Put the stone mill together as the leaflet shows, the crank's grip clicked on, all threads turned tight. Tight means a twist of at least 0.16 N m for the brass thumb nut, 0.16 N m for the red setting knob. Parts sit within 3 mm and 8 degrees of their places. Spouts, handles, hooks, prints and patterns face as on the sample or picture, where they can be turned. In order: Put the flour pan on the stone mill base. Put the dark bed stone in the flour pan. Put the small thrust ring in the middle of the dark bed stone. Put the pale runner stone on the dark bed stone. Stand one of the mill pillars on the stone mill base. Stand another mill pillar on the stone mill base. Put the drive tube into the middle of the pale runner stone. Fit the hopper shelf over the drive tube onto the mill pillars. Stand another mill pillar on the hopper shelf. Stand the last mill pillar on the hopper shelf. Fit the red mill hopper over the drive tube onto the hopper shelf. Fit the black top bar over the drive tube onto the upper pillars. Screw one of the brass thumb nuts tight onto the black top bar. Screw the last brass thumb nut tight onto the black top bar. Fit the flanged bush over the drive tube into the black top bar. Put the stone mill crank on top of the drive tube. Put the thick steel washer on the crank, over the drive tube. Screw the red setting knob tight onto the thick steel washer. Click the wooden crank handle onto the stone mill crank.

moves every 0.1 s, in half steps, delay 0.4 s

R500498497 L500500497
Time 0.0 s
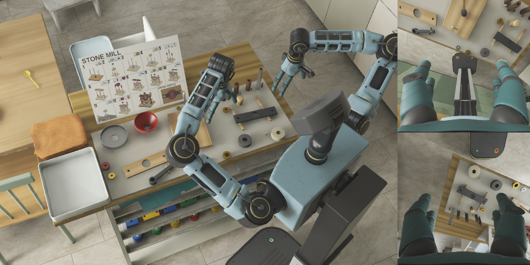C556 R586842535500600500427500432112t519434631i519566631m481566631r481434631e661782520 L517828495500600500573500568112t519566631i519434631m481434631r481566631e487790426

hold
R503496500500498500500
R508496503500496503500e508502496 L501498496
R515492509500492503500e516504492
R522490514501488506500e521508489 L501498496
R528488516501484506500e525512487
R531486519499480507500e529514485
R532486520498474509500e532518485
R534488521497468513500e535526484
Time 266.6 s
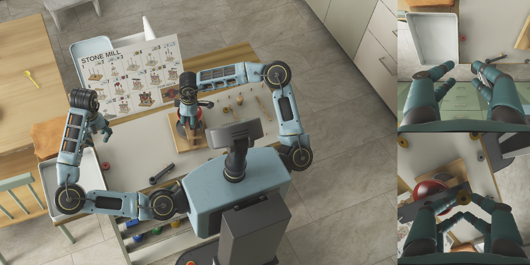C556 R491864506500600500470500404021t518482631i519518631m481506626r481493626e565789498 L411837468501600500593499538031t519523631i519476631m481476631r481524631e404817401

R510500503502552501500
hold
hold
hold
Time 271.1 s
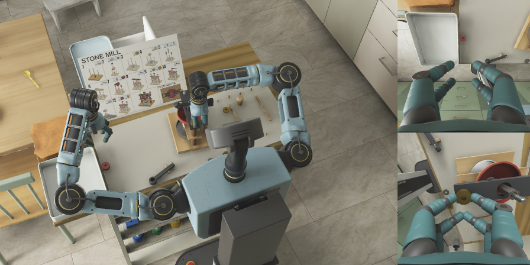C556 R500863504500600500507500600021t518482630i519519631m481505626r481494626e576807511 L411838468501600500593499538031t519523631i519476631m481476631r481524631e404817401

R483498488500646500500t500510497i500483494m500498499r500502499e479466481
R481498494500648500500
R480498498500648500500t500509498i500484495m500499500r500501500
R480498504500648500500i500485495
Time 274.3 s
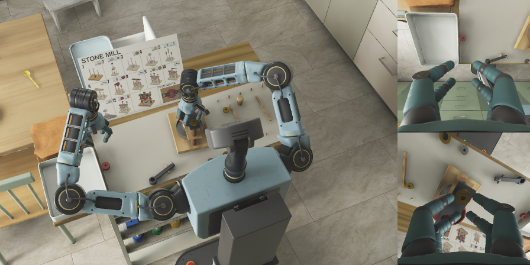C556 R491863507500600500440500420032t518476631i519524631m481512628r481486628e565787496 L411838468501600500593499538031t519523631i519476631m481476631r481524631e404817401

R513500479500356500500t500499500m500503501
R517500480500354500500e515526521
R520500483500354500500e517524520
R523498486500354500500e521524519
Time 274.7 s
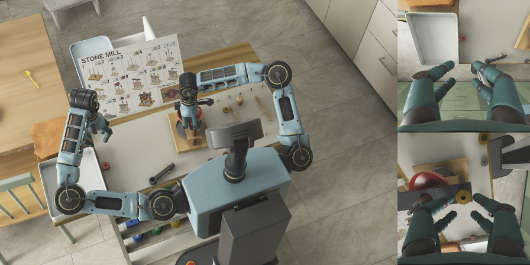C556 R491863503500600500522500403032t519476631i519524631m481522630r481478630e566792501 L411837468501600500593499538031t519523631i519476631m481476631r481524631e404817401

R525498493500354500500e523530521
R528500498500356500500e523532521
R526500504500356500500e523532520
R525500508500354500500e522530517
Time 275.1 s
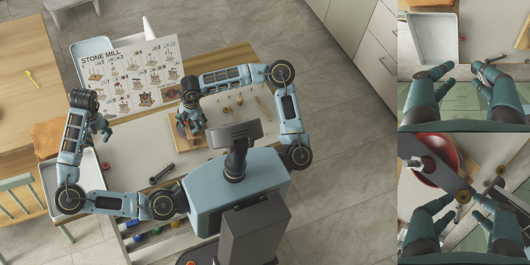C556 R493863500500600500589500454032t519475631i519524631m481523631r481476631e568796504 L411837468501600500593499538031t519523631i519476631m481476631r481524631e404817401

R522500511500354500500
R519500514500354500500
R513500519500354500500
R510500522500354500500
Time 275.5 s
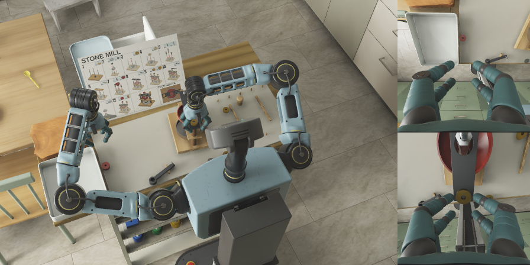C556 R497863500500600500593500538032t518475631i519524631m481524631r481476631e573801508 L411837468501600500593499538031t519523631i519476631m481476631r481524631e404817401

R506500523500354500500e502524509
R502500521500356500500
R494498519502354501500
R491498516502358501500t500504500i500495500m500495500r500505500
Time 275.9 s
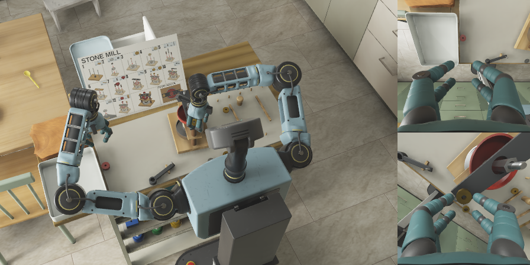C556 R500863503500600500531500595032t518475631i519524631m481524631r481476631e576807511 L411837468501600500593499538031t519523631i519476631m481476631r481524631e404817401

R490498514500378500500
R493500508500410500500t500504500i500495500r500505500
R499500502500468500500t500500501i500499500m500499500r500501500
R507500496500524500500t500505498i500491497m500492497r500508497e502494499
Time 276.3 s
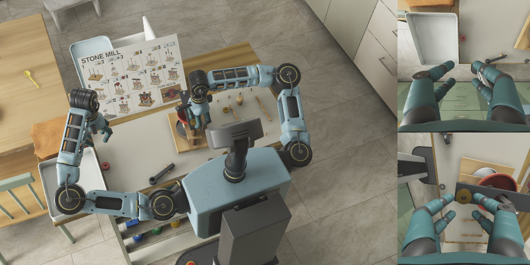C556 R499863507500600500439500579031t518476631i519523631m481523631r481477631e575812513 L411837468501600500593499538031t519523631i519476631m481476631r481524631e404817401

R514500489500580500500t500510496i500483493m500484494r500516493
R515498484500618500500t500514494i500477490m500480491r500521491
R515498479500638500500m500485493r500515493e511476493
R511498476500644500500t500514496i500477491m500490496r500510496e505472491
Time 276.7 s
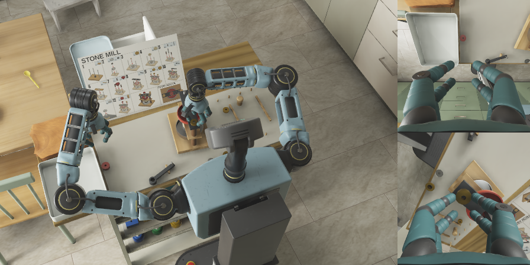C556 R498863508500600500418500557025t518479631i519520631m481518630r481482631e574814513 L411838468501600500593499538031t519523631i519476631m481476631r481524631e404817401

R506498475500646500500t500513496e501470490
R501498475500646500500
R495498475499648502500i500478491m500492497r500508497
R492498479499648502500t500511497i500480493m500495498r500506498
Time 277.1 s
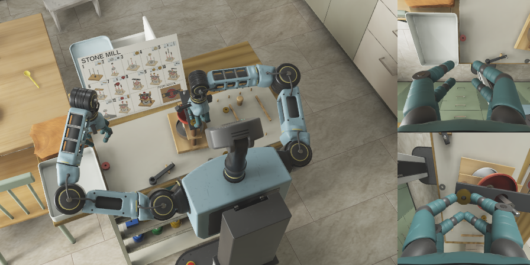C556 R500864506500600500468500595021t518482630i519519630m481506626r481494626e576811512 L411838468501600500593499538031t519523631i519476631m481476631r481524631e404817401

R487498481500648500500t500509498i500483494m500497499r500503499e481470486
R484498485500646500500t500508498i500485495m500499500r500501500e478468483
R480498490500646500500t500506498i500489496m500502500r500498500e476468482
R481498494500646500500t500504498i500491497m500504501r500496501e476472482
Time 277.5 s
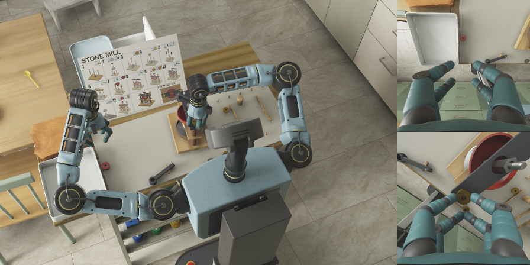C556 R499864502500600500561500579021t518482630i519519631m481506627r481494627e575805510 L411837468501600500593499538031t519523631i519476631m481476631r481524631e404817401

R479498500499646502500t500503499i500493498m500505502r500494502e477472480
R480500504500648500500t500502499i500494498m500505502e477472480
R483498509502648501500t500506499i500489497m500499500r500501500e477472479
R485498514500646500500t500509497i500483494m500493497r500508497e479474479
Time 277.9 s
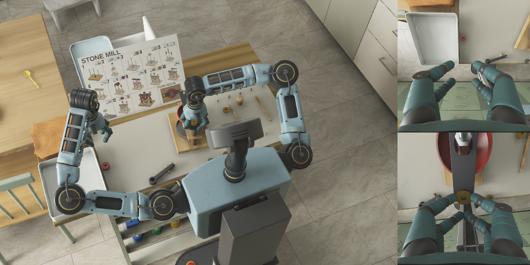C556 R495863500500600500600500505022t518481631i519519631m481508628r481492627e571800507 L411837468501600500593499538031t519523631i519476631m481476631r481524631e404817401

R488500517500646500500t500512496i500480492m500489495r500511495
R492498519499646502500t500510497i500482493m500493497r500507497
R498498520502646501500t500508498i500486495m500499500r500501500
R504498522502646501500t500506499i500488496m500502501r500498501
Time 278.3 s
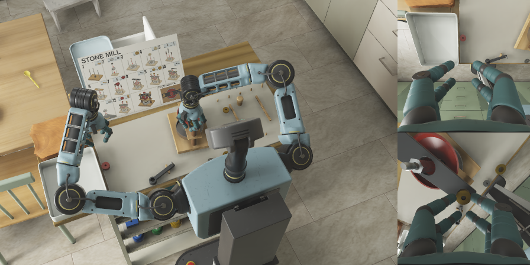C556 R492864501500600500567500426022t518481631i519519631m481510628r481491628e567795503 L411837468501600500593499538031t519523631i519476631m481476631r481524631e404817401

R508500521500646500500t500505499i500491497m500503501r500496501
R513498521500648500500t500504499i500493498m500505502r500495502e494468473
R518498518500648500500t500503499i500495498m500506502r500494502e495466469
R521500515500642500500e495466467
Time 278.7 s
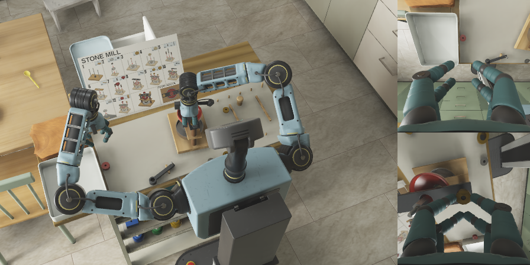C556 R491864505500600500487500401022t518481631i519518631m481507628r481493627e565791500 L411837468501600500593499538031t519523631i519476631m481476631r481524631e404817401

R520500508500622500500t500502499
R517498505500594500500t500505498i500491497m500498499r500502499
R512498502500558500500t500508497i500486495m500493497r500507497
Rt501512496i500480492m500487494r500513494
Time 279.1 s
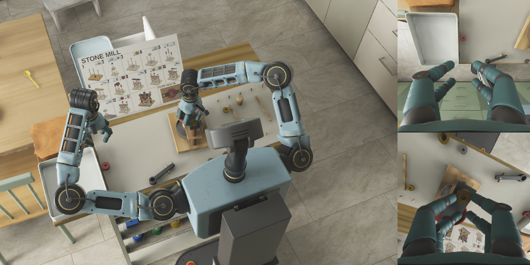C556 R493864508500600500416500446023t518480631i519519631m481513629r481488629e565785495 L411837468501600500593499538031t519523631i519476631m481476631r481524631e404817401

Rt501513496i500477491m500486494r500514494
Ri500478491m500491496r500509496
Rt500511496i500481492m500495497r500506497
R502498499500496500500t500508498i500486495m500497499r500503499
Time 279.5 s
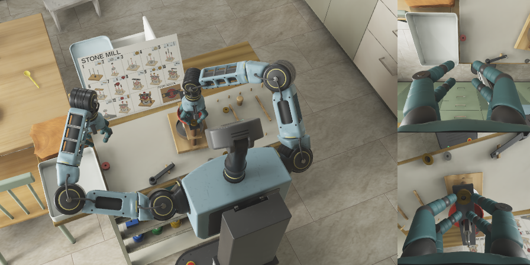C556 R494864509500600500401500486022t518481630i519519631m481510628r481490628e565782492 L411837468501600500593499538031t519523631i519476631m481476631r481524631e404817401

R499498498500476500500t500503500i500495499m500499500r500501500
R495498496500448500500t500499500i500501500m500501500r500499500
R490498493500410500500t500497500i500503500m500503500r500497500
R486500490500380500500t500495500i500505500m500504500r500495500
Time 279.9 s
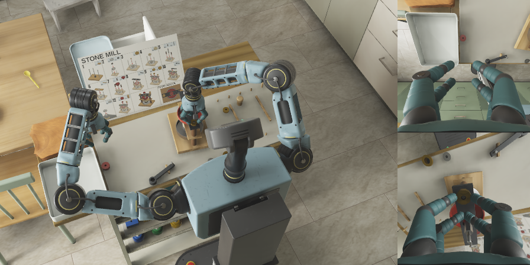C556 R495864509500600500401500487021t519481630i519518631m481506627r481494627e565782492 L411837468501600500593499538031t519523631i519476631m481476631r481524631e404817401

R486500485499362502500t500496500m500504500
R489500480499356502500t500499500
R494498477501354502500m500509502r500491502
R497500476502354501500t499500500m500510503r500490503
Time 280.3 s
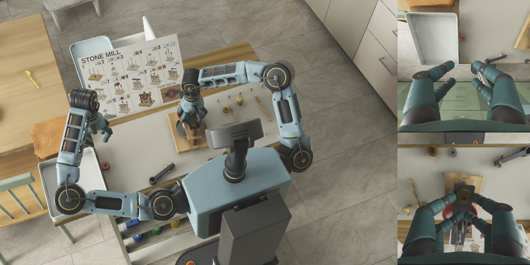C556 R493863508500600500411500454026t519479631i519521631m481508627r481492627e565784494 L411837468501600500593499538031t519523631i519476631m481476631r481524631e404817401

R503500476502354501500m500510503r500490503
R507500477500354500500t500499500m500507502r500493502e506526521
R511500478500354500500r500495501
R517498480500354500500m500503501r500497501
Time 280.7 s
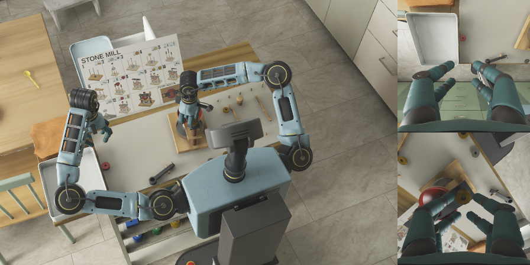C556 R491864505500600500477500403031t519477631i519524631m481514628r481486628e565790499 L411837468501600500593499538031t519523631i519476631m481476631r481524631e404817401

R520498483500354500500
R523498486500354500500
R526500491500354500500
R526500497500354500500e522528517
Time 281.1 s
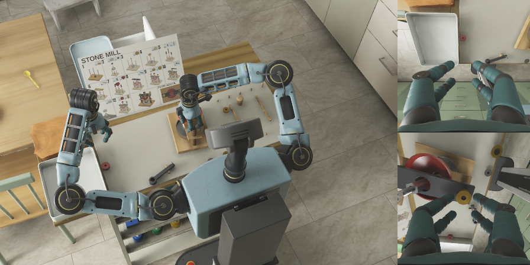C556 R491864502500600500559500420032t519476631i519524631m481523630r481477630e567794503 L411837468501600500593499538031t519523631i519476631m481476631r481524631e404817401

R527500502500354500500e521526515
R523500507500354500500e521526515
R522498511500354500500
R518500516500354500500
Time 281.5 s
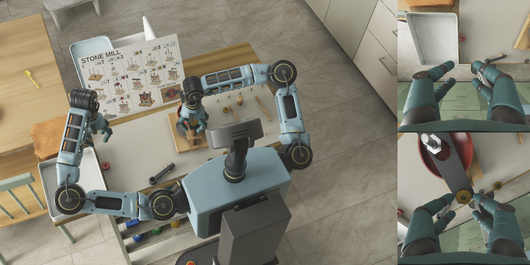C556 R496864500500600500600500505032t519476631i519524631m481524631r481476631e572801508 L411837468501600500593499538031t519523631i519476631m481476631r481524631e404817401

R515500519500354500500
R511500520500354500500e507528511
R506500523502354501500e502524509
R502500521502354501500e498522508
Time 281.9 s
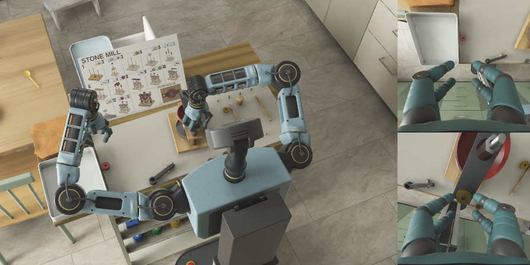C556 R499864501500600500561500579032t519476631i519524631m481524631r481476631e575806510 L411837468501600500593499538031t519523631i519476631m481476631r481524631e404817401

R494498519500352500500e491524508
R493500517500356500500t500505500i500495500m500495500r500505500e486522506
R490500514500378500500
R493500508502408501500i500495500m500495500r500505500
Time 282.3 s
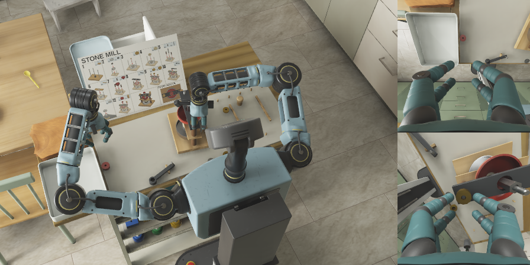C556 R500864505500600500478500598032t519476631i519524631m481524631r481476631e576810512 L411837468501600500593499538031t519523631i519476631m481476631r481524631e404817401

R499498502500466500500i500495499m500496499r500504499
R506498495500524500500t500507498i500487496m500488496r500512496
R512498489500582500500t500513495i500479491m500481492r500519492
R515498484500618500500t500514495i500478491m500481492r500519492
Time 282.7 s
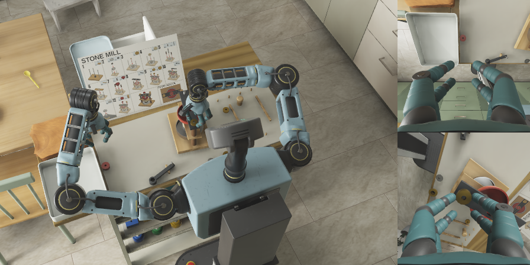C556 R498864508500600500418500557025t519480631i519521631m481520631r481480631e574813513 L411838468501600500593499538031t519523631i519476631m481476631r481524631e404817401

R515498479500638500500t500515494i500477490m500486494r500514494e511476493
R511498476500644500500t500513496i500480492m500494498r500506498
R506498475500646500500t500511497i500483494m500497499r500503499
R501498475500646500500t500509498i500486495m500499500r500501500
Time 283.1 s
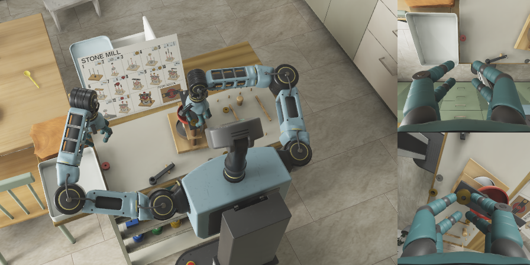C556 R499864507500600500440500580021t519481630i519518631m481506626r481494626e575813513 L411837468501600500593499538031t519523631i519476631m481476631r481524631e404817400

R495498475499648502500t500506498i500488496m500502501r500498501e491472489
R492498479500648500500t500505499i500491497m500504502r500496502e487470488
R487498481500648500500t500504499i500493498m500505502r500495502e481468486
R484498485500646500500t500503499i500494498m500506502r500494502e479470485
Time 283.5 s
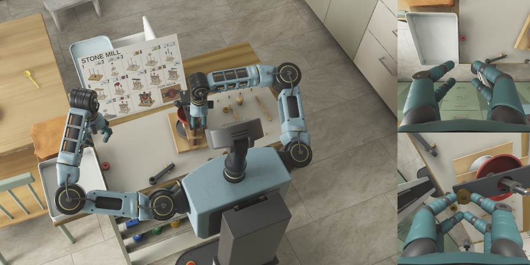C556 R500864503500600500521500598021t519482631i519519631m481506627r481493627e576808511 L411837468501600500593499538031t519523631i519476631m481476631r481524631e404817401

R482500490500646500500i500495499r500495502e478472483
R481498494500646500500t500502499i500495499m500504501r500496501e476472482
R481500501500648500500i500496499m500503501r500497501e476474482
R480500504502648501500t500504499i500493498m500499500r500501500e477472480
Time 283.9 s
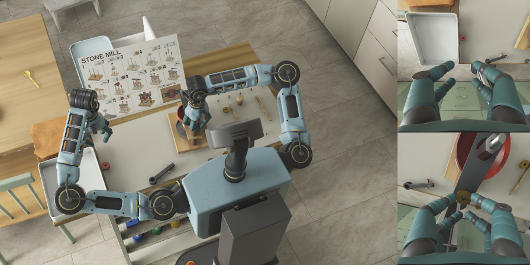C556 R498864500500600500583500555022t519481631i519519631m481510629r481490629e574804510 L411837468501600500593499538031t519523631i519476631m481476631r481524631e404817401

R483498509502646501500t500507498i500488496m500494498r500506498e477474480
R486498512501646502500t500510497i500485495m500490496r500510496e479474479
R488498517499646502500t500509497m500492497r500508497e483474480
R494498521499648502500t500507498i500489496m500498499r500502499
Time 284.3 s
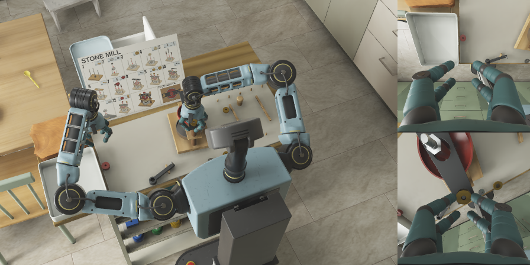C556 R493864500500600500592500461023t519481631i519519631m481514630r481485630e569798506 L411837468501600500593499538031t519523631i519476631m481476631r481524631e404817401

R498498520500646500500t500505498i500491497m500503501r500497501
R504500522500646500500t500504499i500493498m500505502r500495502
R508498521500646500500t500503499i500495498m500506502r500494502
R513498519500648500500i500494498
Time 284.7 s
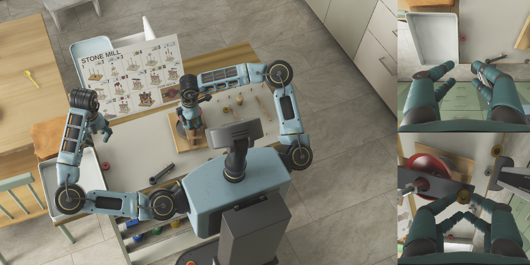C556 R491864502500600500540500408021t519481631i519519631m481507627r481493627e567794503 L411837468501600500593499538031t519523631i519476631m481476631r481524631e404817401

R518498516500648500500t500505499i500492498m500501500r500499500e495466469
R521500513500642500500t500507498i500489497m500496499r500504499
R520498508500622500500t500510497i500485495m500491497r500509497
R517498505500594500500m500492497r500508497
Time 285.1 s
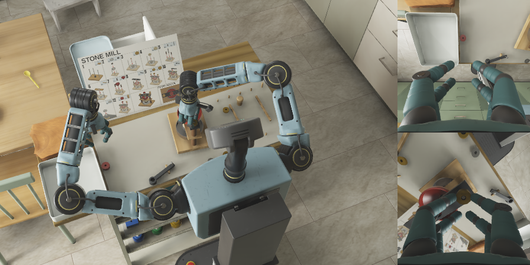C556 R491864507500600500446500416022t519481631i519519631m481512629r481487629e565789498 L411837468501600500593499538031t519523631i519476631m481476631r481524631e404817401

R512498502500558500500t500508498i500487496m500497499r500503499
Rt500506499i500490497m500503501r500497501
Rt500504499i499492498m500505502r500495502
Rt500503499i499494498m500506502r500494502
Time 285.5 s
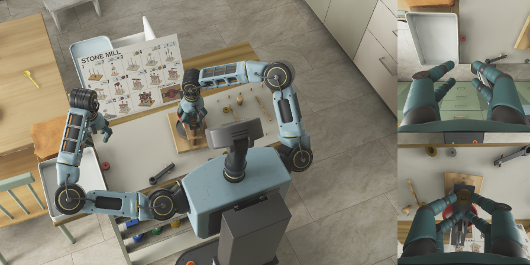C556 R494864509500600500405500470021t518481631i519519631m481508628r481492628e565784494 L411837468501600500593499538031t519523631i519476631m481476631r481524631e404817401

Ri499495498m500505502r500495502
R502500499500496500500t500502500i500496499m500503501r500497501
R499500498500476500500t500501500i500499500m500499500r500501500
R495498496500448500500t500499500i500501500m500498499r500502499
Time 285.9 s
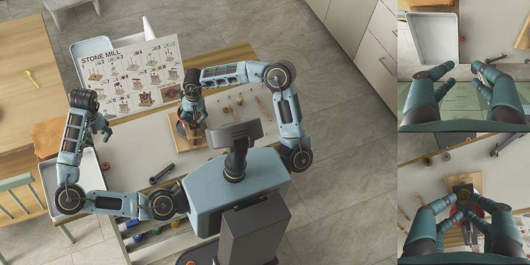C556 R495864509500600500401500487022t518481631i519519631m481510629r481489629e565782492 L411837468501600500593499538031t519523631i519476631m481476631r481524631e404817401

R490500493500410500500t500497500i500503500m500500499r500500499
R486500490500382500500t500495500i500505500m500504500r500496500
R486500485500362500500t500495500i500505500m500510501r500491501
R489498482500356500500t500498500i500503500m500510502r500490502
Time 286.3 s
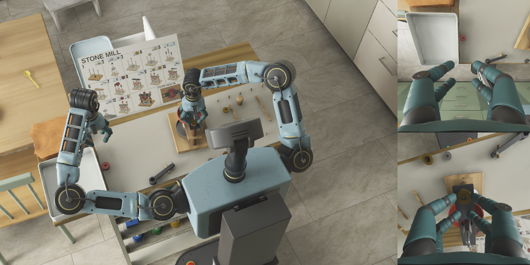C556 R494864509500600500403500475024t518480631i519520632m481512629r481488630e565783493 L411837468501600500593499538031t519523631i519476631m481476631r481524631e404817401

R492498477500354500500i500501499m500508501r500492501
R497500476499354502500m500505501r500495501
R501500475499354502500e506528521
R507500477500354500500
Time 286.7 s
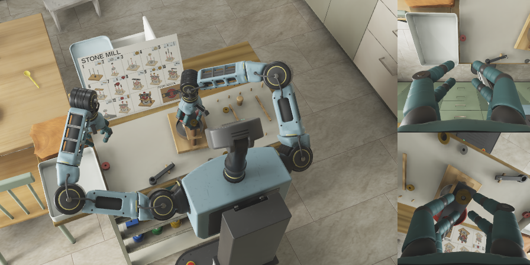C556 R492864507500600500438500422033t518475631i519525632m481517630r481483630e565787497 L411837468501600500593499538031t519523631i519476631m481476631r481524631e404817401

R513498477500354500500r500499500
R517500480500352500500m500501500r500499500
R520500483499352502500
R522500488500354500500e519528520
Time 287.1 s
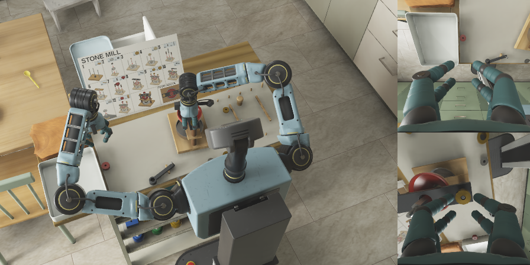C556 R491864503500600500530500405033t518476631i519525631m481523631r481477631e566794502 L411837468501600500593499538031t519523631i519476631m481476631r481524631e404817401

R525500493500354500500e522524517
R526498497500354500500
R527498502500352500500
R525500508500354500500
